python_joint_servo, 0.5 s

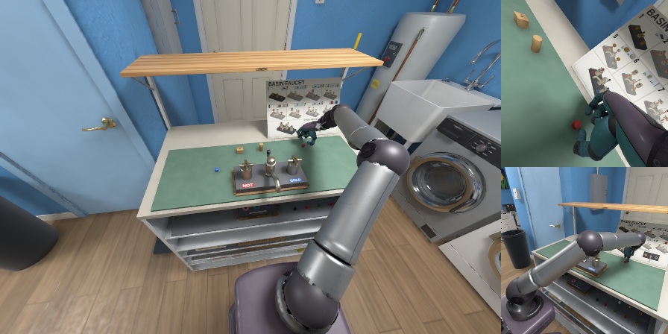R joints 45 56 36 52 2 57 -59, 688 -233 36, 0 0 -100, 86 51 0, 18, tips 17 24 107, 17 70 108, 7 44 74, -10 40 66, -21 39 60. Torso joints 552. Base. Head -7 46. Camera 23 142 579, 69 -9 -72, -13 -99 0
arm.servo_j([0.782, 0.970, 0.631, 0.904, 0.034, 0.994, -1.034])
arm.gripper.move(0.018)
arm.move_thumb(0.017, 0.024, 0.107)
arm.move_index(0.017, 0.070, 0.108)
arm.move_middle(0.007, 0.044, 0.074)
arm.move_ring(-0.010, 0.040, 0.066)
arm.move_little(-0.021, 0.039, 0.060)
torso.move(0.552)
base.move(0.000, 0.000, 0.000)
head.move(-0.130, 0.800)

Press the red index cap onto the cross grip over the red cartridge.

arm.servo_j([0.787, 0.990, 0.630, 0.944, 0.034, 0.941, -1.052])
arm.move_middle(0.007, 0.044, 0.073)
arm.move_little(-0.021, 0.039, 0.059)
